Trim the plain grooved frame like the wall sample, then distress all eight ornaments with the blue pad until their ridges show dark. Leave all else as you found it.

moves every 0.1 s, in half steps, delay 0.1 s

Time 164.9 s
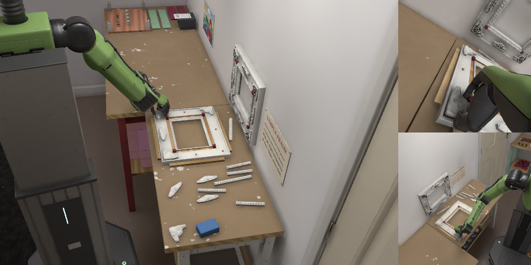C540 R462783622500600503600500501029t515517624i515577626m506545563r490543556e454712552

R500484500500500498500m500498507r500498506
R500480500497500497500m500500506r500498506
R498478500497500497500m500500505r500499505
R498486500498500499500
Rm500500502
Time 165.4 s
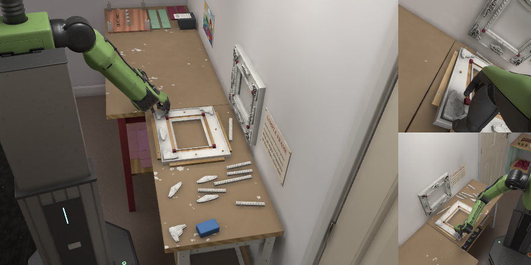C540 R462778623502600501600498501034t515513624i515581626m506544573r490540565e455711552

Rm500500501r500500501
Rm500500501
hold
Rt516506501i500510499m500500506r500500501
Rt542529493i503531494m498510532r500499516
Rt554552477i506549483m497553551r497525548
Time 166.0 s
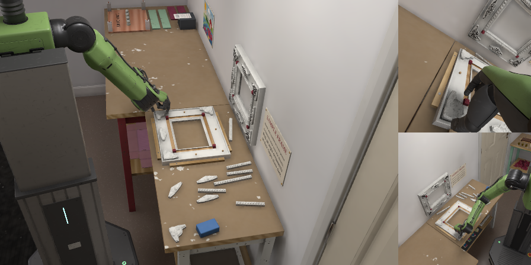C540 R462778622502600501600498501031t543527624i516600623m506545593r490538575e455711552

Rt538568460i508548476m498597530r493576548
Rt506566454i509528482m500599496r493599519
Rt486545468i506513490r496579489
Ri503507493m501514491
Rt491505499i498495506m500494505r500510492
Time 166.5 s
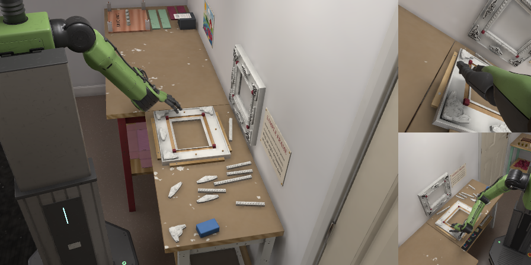C540 R462778622502600501600498501028t560601575i526640601m504650605r483638604e455712552

Rt496487509i491464523m499452521r500483510
Rt491471514i490429528m500411499r503430513
Rt479458509i494420516m502410468r506404480
Rt469456497i499444503m503442452r507423455
Rt476468494i501474497m502481466r504466452
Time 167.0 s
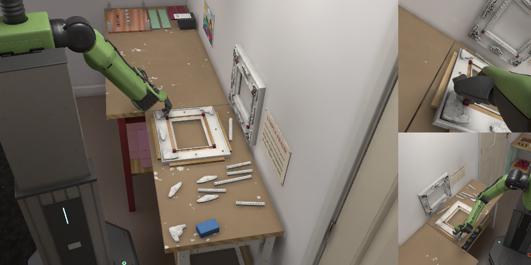C540 R462778622502600501600498501000t532558585i516556627m506546584r489542582e455711552

hold
Rm500499494r500500492
Rt498498499i501496499r500500497
R499506504t498498499i501496499r500500498
R498514509499500502500
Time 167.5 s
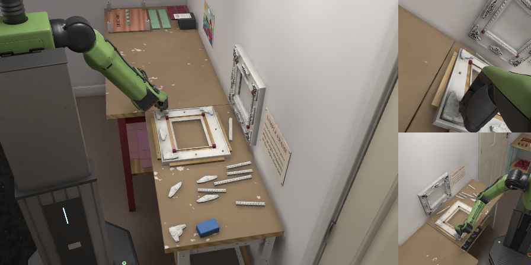C540 R462779623502600501600498501000t523545581i517550625m506544575r490540566e454712552

R498516507t498499499i500497499
R499514504499500502500
R500514500
R498518500500500502500
R500522500499500502500
